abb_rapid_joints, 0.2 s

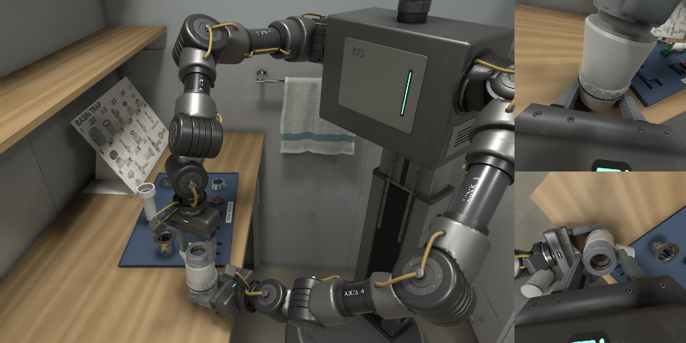R joints 100 0 -127 74 -56 20 -40, 584 -68 134, 0 0 -100, 45 -89 0, 64. L joints 55 17 -104 71 9 6 -118, 581 -65 18, 36 -86 -36, -92 -39 0, 65. Torso joints 811. Base. Camera 815 502 729, -48 -69 -54, -81 58 -2
T_ROB_R: MoveAbsJ [100.5,-0.3,-127.2,74.3,-56.4,19.9,-39.7], vmax, fine, tool0;
T_ROB_R: g_MoveTo 64.2;
T_ROB_L: MoveAbsJ [54.9,16.7,-104.1,70.5,9.1,5.6,-117.8], vmax, fine, tool0;
T_ROB_L: g_MoveTo 64.9;
Set_torso [811.3];
Set_base [0.0,0.0,0.0];

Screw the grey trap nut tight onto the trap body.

T_ROB_R: MoveAbsJ [100.7,-0.6,-128.0,74.4,-55.6,20.1,-70.7], vmax, fine, tool0;
T_ROB_L: MoveAbsJ [54.9,16.6,-104.1,70.5,9.1,5.6,-117.8], vmax, fine, tool0;
T_ROB_L: g_MoveTo 55.2;
